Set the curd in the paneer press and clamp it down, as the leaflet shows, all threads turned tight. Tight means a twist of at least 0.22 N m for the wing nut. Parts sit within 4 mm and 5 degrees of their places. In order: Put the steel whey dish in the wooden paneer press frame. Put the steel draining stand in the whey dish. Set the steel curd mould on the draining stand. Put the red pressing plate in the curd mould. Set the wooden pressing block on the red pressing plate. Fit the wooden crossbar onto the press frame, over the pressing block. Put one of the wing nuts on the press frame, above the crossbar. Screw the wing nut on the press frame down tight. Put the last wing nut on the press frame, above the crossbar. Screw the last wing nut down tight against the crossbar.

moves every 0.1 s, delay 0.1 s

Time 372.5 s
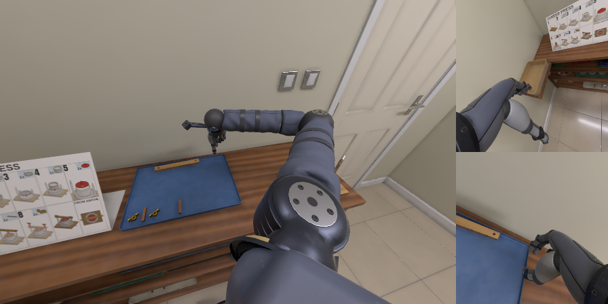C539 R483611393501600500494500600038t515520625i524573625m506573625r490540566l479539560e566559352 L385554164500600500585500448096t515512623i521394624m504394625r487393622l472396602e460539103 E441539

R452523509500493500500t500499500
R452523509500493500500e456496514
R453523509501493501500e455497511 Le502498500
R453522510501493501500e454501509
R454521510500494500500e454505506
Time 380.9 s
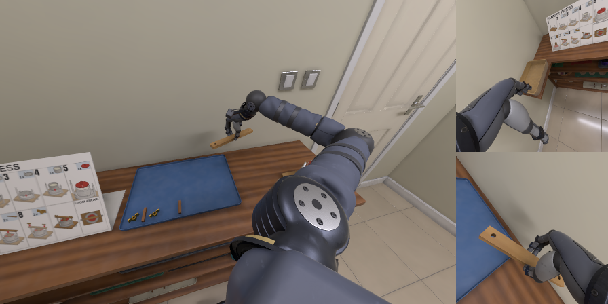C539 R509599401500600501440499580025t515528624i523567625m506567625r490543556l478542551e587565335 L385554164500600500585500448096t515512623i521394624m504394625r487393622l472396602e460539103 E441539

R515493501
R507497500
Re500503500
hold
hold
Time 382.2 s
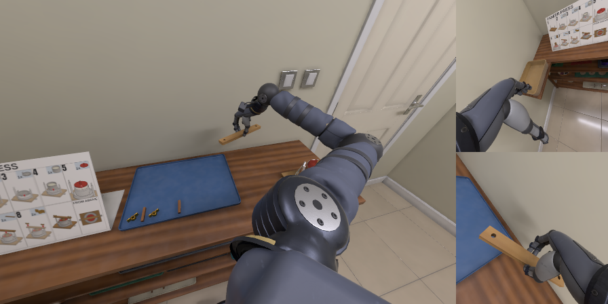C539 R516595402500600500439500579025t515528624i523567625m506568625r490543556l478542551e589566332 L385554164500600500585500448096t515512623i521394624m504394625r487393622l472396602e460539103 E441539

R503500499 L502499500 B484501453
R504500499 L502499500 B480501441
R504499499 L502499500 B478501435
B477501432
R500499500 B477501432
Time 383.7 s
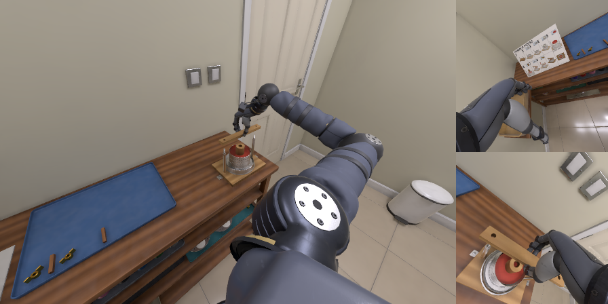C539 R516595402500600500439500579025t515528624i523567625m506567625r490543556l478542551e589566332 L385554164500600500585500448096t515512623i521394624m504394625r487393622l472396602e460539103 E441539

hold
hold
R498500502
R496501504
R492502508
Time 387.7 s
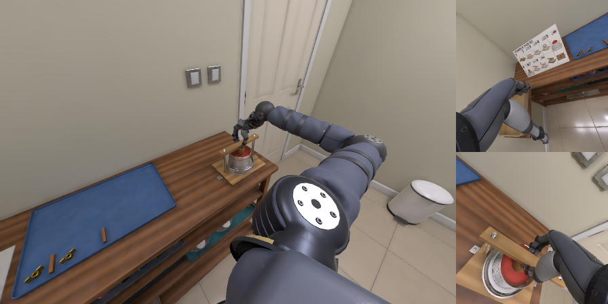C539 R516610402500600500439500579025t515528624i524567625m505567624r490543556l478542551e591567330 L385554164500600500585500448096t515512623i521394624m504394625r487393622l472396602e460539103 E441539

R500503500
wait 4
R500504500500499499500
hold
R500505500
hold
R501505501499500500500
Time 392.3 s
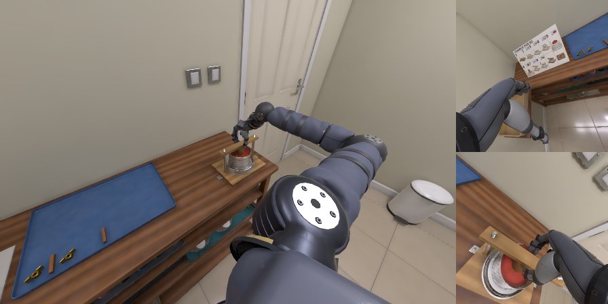C539 R516610402500600500438500579039t514520624i524574625m506574625r490541565l478540557e591567330 L385554164500600500585500448096t515512623i521394624m504394625r487393622l472396602e460539103 E441539

R488479490
R477479483500499499500l501500501
R466485476499497499500l501500501
R459492470499496500500e488498514
R457497468500496500500l500499501
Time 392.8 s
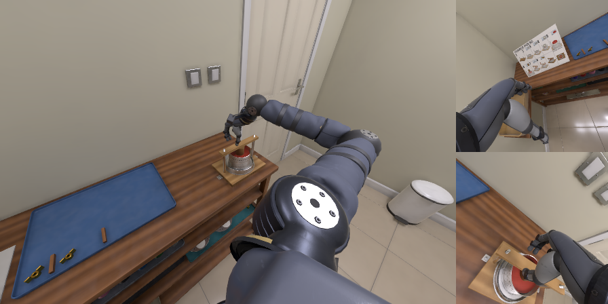C539 R504601393500600500436500577039t514519624i524574625m506574625r490541566l479540559e588565333 L385554164500600500585500448096t515512623i521394624m504394625r487393622l472396602e460539103 E441539

R457499468500496500500
R457502468499496500500
R457503469500496501500
R457504468500495501500
R457505468499495500500
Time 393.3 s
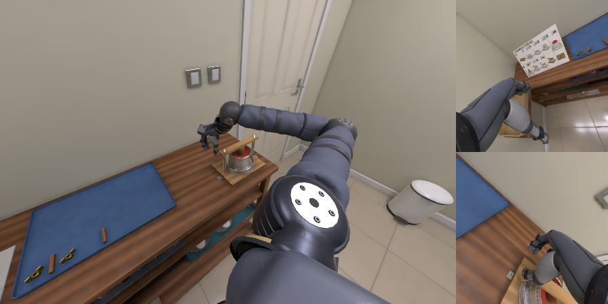C539 R480602376500600500430500572039t514519624i524574625m506574625r490541566l478539560e578561343 L385554164500600500585500448096t515512623i521394624m504394625r487393622l472396602e460539103 E441539

R457507468499495500500
R458510469500494500500
R458511469500494500500
R458511469500495501500
R458512469500495501500e453493515
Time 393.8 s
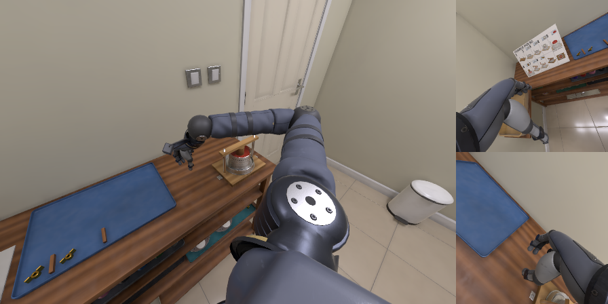C539 R457607358501600500423501564039t514519624i524574625m506574625r490541566l478539560e558557356 L385554164500600500585500448096t515512623i521394624m504394625r487393622l472396602e460539103 E441539

R458512469500494500500e449493513
R458511469500494500500e449495510
R459513469499494500500e449498506
R459512469499495500500e447500502
R459512469500495501500e449502499
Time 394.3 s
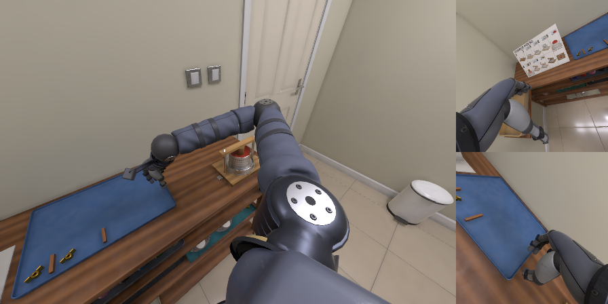C539 R434613341501600499417501555039t514519624i524574625m506574625r490541566l478539560e530555362 L385554164500600500585500448096t515512623i521394624m504394625r487393622l472396602e460539103 E441539

R458512469500494501500e448505495
R458512469500494500500e448505491
R459512469500494500500e450505488
R459512469500495501500e453506485
R458511469500495501500e453506482
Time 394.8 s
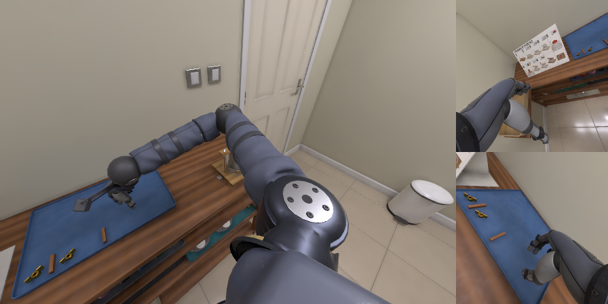C539 R410620324501600500411501546039t514519624i524574625m506574625r490541566l478539560e501557358 L385554164500600500585500448096t515512623i521394624m504394625r487393622l472396602e460539103 E441539

R459512469500495500500e456509479
R458511469500495501500e459510477
R458512469500495501500e459510473
R459512470500495501500e463509472
R459512470500495501500e463509468
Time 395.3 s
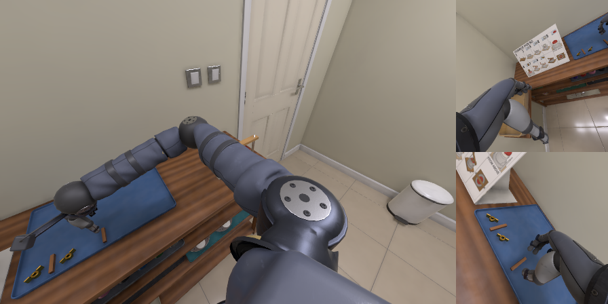C539 R387627307501600500407501537039t514519624i524574625m506574625r490541566l478539560e477561346 L385554164500600500585500448096t515512623i521394624m504394625r487393622l472396602e460539103 E441539

R459512469500496500500
R459512470500496500500
R460512471500496501500
R464511474500497501500
R470508478500498501500
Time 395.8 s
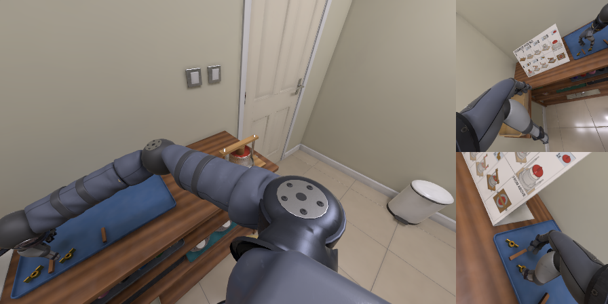C539 R365633290501600499405501530039t514519624i524574625m506574625r490541566l478539560e458567326 L385553164500600500585500448096t515512623i521394624m504394625r487393622l472396602e460539103 E441539

R477506484500498501500
R484504490
R490502494e495510485
R495501497e500510493
R498502499e501506497
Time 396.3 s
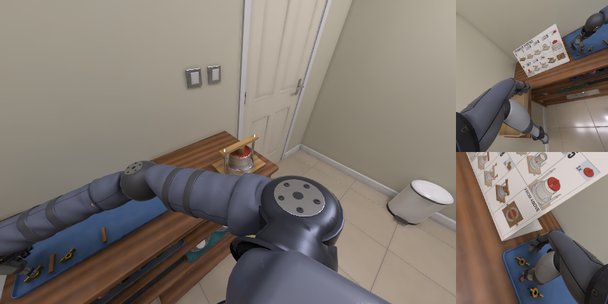C539 R355636283501600499404501528039t514519624i524574625m506574625r490541566l478539560e451573311 L385554164500600500585500448096t515512623i521394624m504394625r487393622l472396602e460539104 E441539

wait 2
R500499501
hold
R501502500t501505500i500495500m500496500
R501507499501499500500
R501512499t500505500m500496500
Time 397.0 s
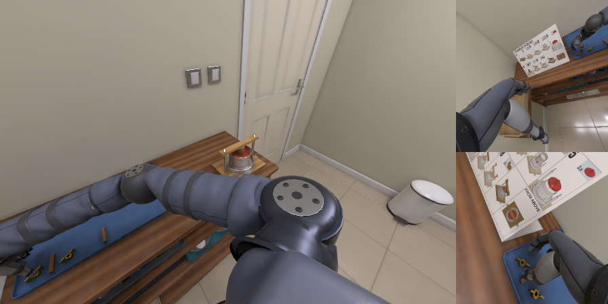C539 R354637283501600499404501528038t515520624i524573625m506573625r490541566l478539560e451574310 L385554164500600500585500448096t515512623i521394624m504394625r487393622l472396602e460539103 E441539

R500514500t500503500m500499500
R500514500500500501500t501510498i500495499m500496499r500500498l500501498e502513497
R501511500t500503500i500498500m500499500r500500499l501500500e502513498
R501508501t500498500i500501500r500499500e501509498
R500504501m500501501r500500501l500500501
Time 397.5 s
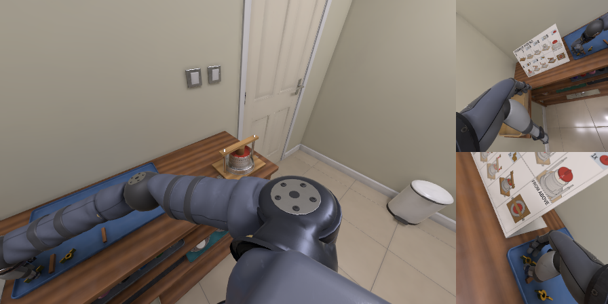C539 R355644283500600500404500527022t516530624i524566625m506567624r490541565l479539559e451580308 L385554164500600500585500448096t515512623i521394624m504394625r487393622l472396602e460539103 E441539

hold
Rt500499500
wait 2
Rt500505500i500496500m500495500
Rt500504500
R500500500t500504500i500496500m500495500
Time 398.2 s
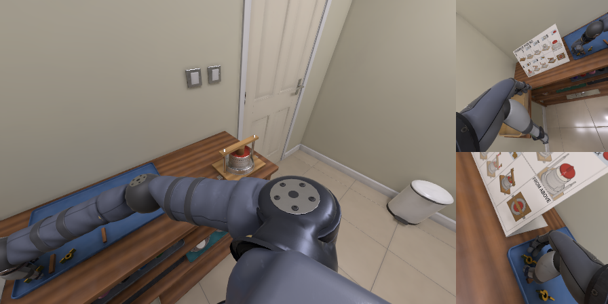C539 R355645283500600500404500527027t515526624i524568625m506568625r490540566l478539560e452581308 L385554164500600500585500448096t515512623i521394624m504394625r487393622l472396602e460539103 E441539

Rt500504500i500495500m500495500
Rm500495500
Rt500503500i500495500m500495500
Rt500504500i500495500m500494500
Rt500499500i500495500m500499500
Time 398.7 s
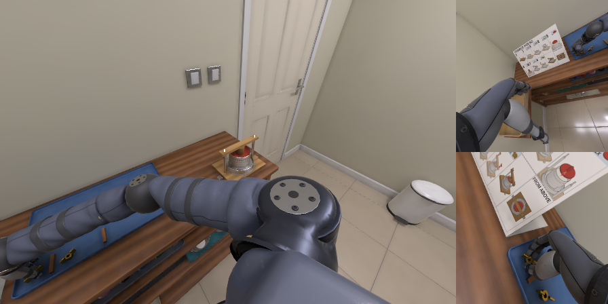C539 R355645283500600500404500527014t515532624i524561625m506560626r490540566l478539560e452581308 L385554164500600500585500448096t515512623i521394624m504394625r487393622l472396602e460539103 E441539

Rt500501500i500499500m500498499
Rt500507498i499498499m500497498r500500499l501500499
Rt501513496i499497498m499494497r500500497l501500497
Rm499495498
Rt501511497i499495498m499494498r500500497l501500497
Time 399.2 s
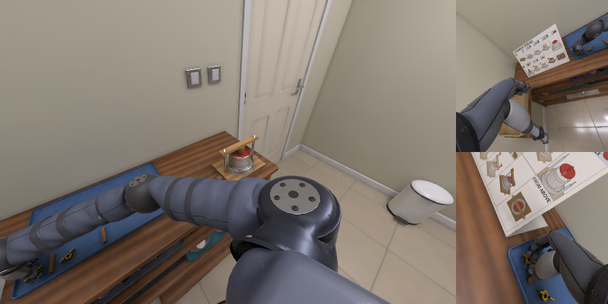C539 R355645283500600500404500527011t515532624i524559625m507558625r490540565l479539559e452581308 L385554164500600500585500448096t515512623i521394624m504394625r487393622l472396602e460539103 E441539

R500499500r500500497l501500498
R500496500l501500498
R500491500t500510497i499494498r500500497l500500498
R503486502l500500498
R506480505t499511497i499493498r500501497l500500498
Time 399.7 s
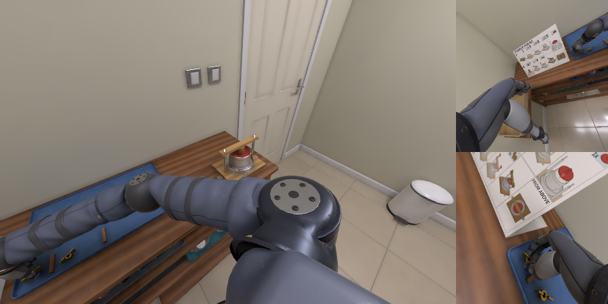C539 R355643283500600500404500527010t516533624i524559625m506557625r490540561l479539555e452580308 L385554164500600500585500448096t515512623i521394624m504394625r487393622l472396602e460539103 E441539

R513478511l500501498
R522479517r500501498
R530481523t500513496m500494497r499501498l500501499
R536484528t500514496i499493498l500501499e527490544
R540487531r499501499e533490545
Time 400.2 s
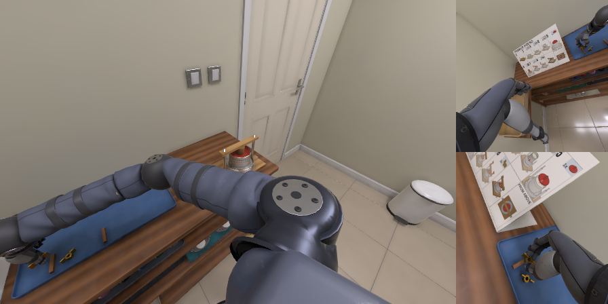C539 R364632290499600500404499527010t515533624i524559625m506557625r490541557l479540552e458576323 L385554164500600500585500448096t515512623i521394624m504394625r487393622l472396602e460539103 E441539

R542488532r500501499l500501499e534491541
R542489532r500502499
R542489532
R542489532
R541489531e543491528
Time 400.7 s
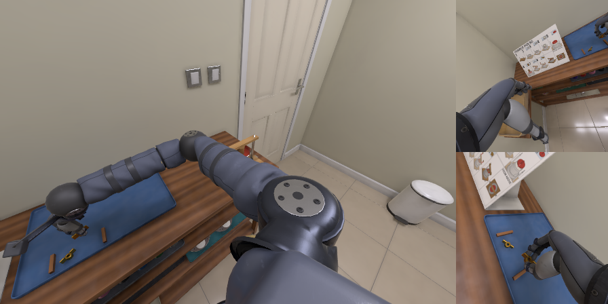C539 R386625307499600500404499527009t515534624i524559625m506557625r490543556l478542551e478571345 L385554164500600500585500448096t515512623i521394624m504394625r487393622l472396602e460539103 E441539

R541489531e545490525
R541489532e547490522
R541489532e548492518
R541489531e550491515
R541489531e550490511
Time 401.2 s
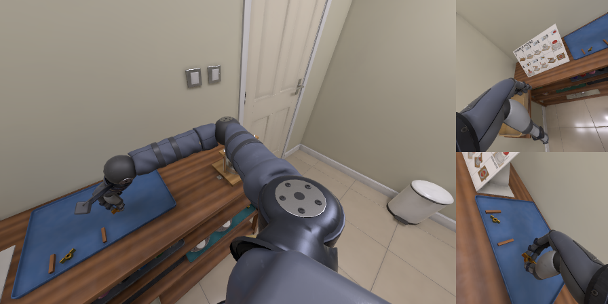C539 R409619324499600500404499527009t515534624i524559625m506557625r490543556l478542551e503567358 L385554164500600500585500448096t515512623i521394624m504394625r487393622l472396602e460539103 E441539

R541489531
R541488532
R541488532500501499500
R541489531
R541489531500501500500
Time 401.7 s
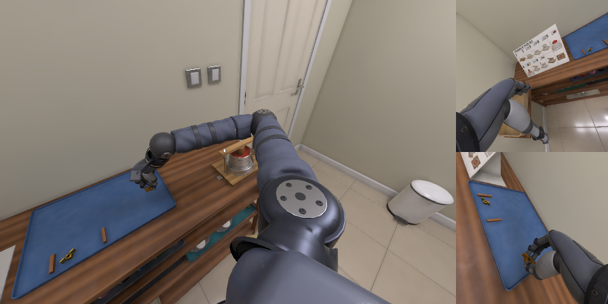C539 R432613341500600500404500528009t515534624i524559625m506557625r490543556l478542551e532562362 L385554164500600500585500448096t515512623i521394624m504394625r487393622l472396602e460539103 E441539

R541489531500501500500i498492497
R541488531500501499500
R541489532500501499500
R541489532500502500500
R541489531
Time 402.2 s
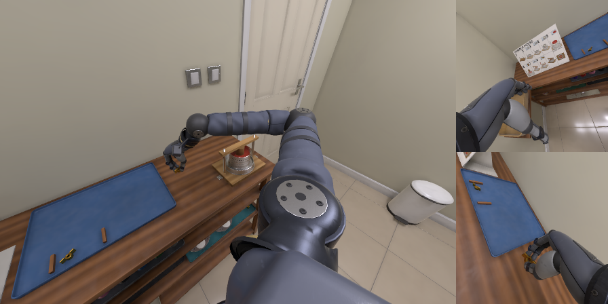C539 R455607359500600500404500529009t515533624i524558625m506557625r490543556l478542551e558559355 L385554164500600500585500448096t515512623i521394624m504394625r487393622l472396602e460539103 E441539

R541489531500501499500
R541488532500502499500
R541489532e526501482
R541489531500501500500e522502484
R541490531500501500500e519503485
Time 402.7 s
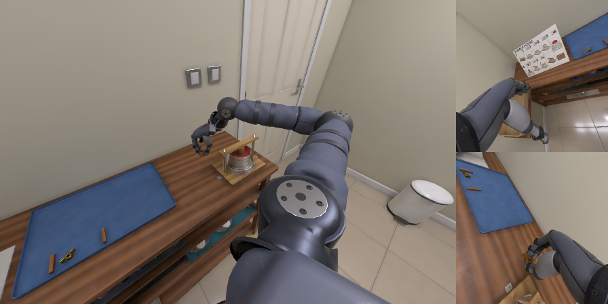C539 R477600376500600500405500532009t515533624i524558625m506557625r490543556l478542551e576557345 L385554164500600500585500448096t515512623i521394624m504394625r487393622l472396602e460539103 E441539

R541492532500502499500
R542494532
R542495532
R542496532500501500500
R541497532500502500500
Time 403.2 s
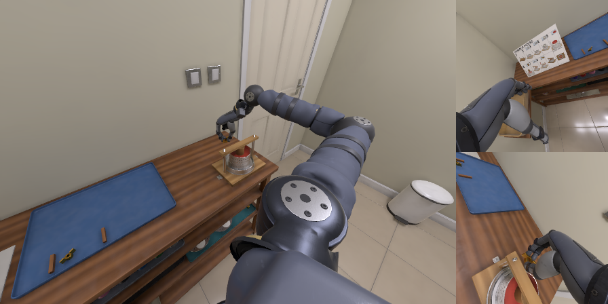C539 R501596393500600500406500534009t515533624i524558625m506557625r490543556l478542551e584558338 L385554164500600500585500448096t515512623i521394624m504394625r487393622l472396602e460539103 E441539

R542499532e503503498
R541500531501501499500e500503501
R538500529e496503502
R534501526500501499500
R529502523
